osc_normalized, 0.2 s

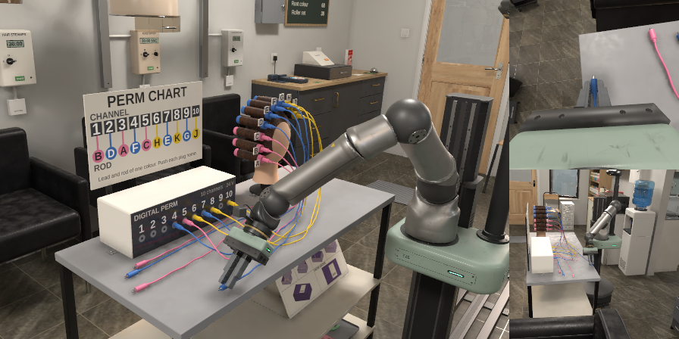R 646 -255 835, 71 -3 -70, -5 -100 0, 12. Base. Camera 1343 374 1429, -74 -59 -32, -64 77 4

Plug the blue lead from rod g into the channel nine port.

[-0.037, -0.022, 0.193, 0.001, -0.003, -0.205, 1.00, 0.000, 0.000, 0.000]
